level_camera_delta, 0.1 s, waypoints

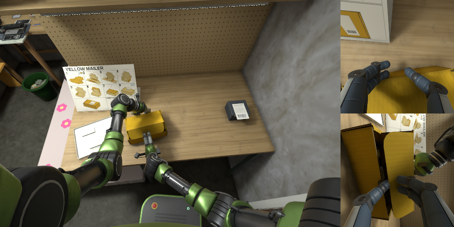R -130 867 383, -28 18 94, -6 -98 17, 12, tips 0 -22 150, 12 7 143, -12 7 143. L -178 899 551, -1 95 32, 100 0 4, 30, tips 0 24 146, 12 -23 147, -12 -23 147. Base. Camera 975, 0 86 52, 100 0 0

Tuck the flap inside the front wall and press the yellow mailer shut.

R499503507497500499488t500520493i500496501m500495501 L502504493498501500503t500503500i500500500m500500500 B500501500
